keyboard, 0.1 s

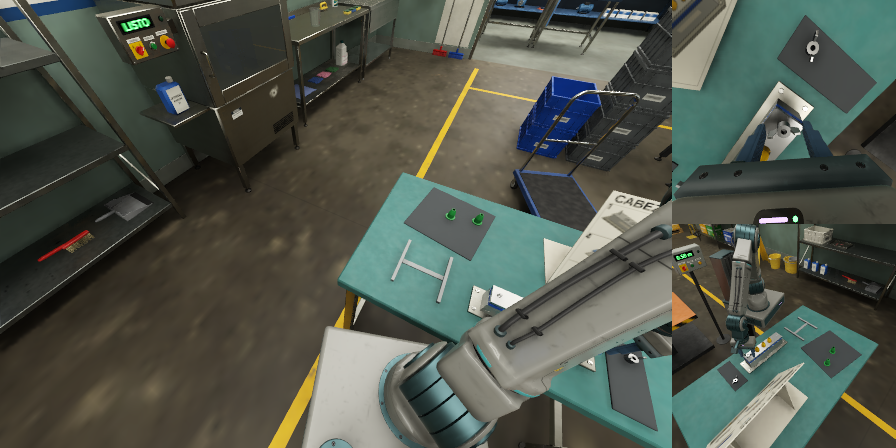R 615 595 147, 1 100 0, 21 0 -98, 52. Base. Camera 688, 0 78 63, 100 0 0

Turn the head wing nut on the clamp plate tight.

> a7 r2 s2
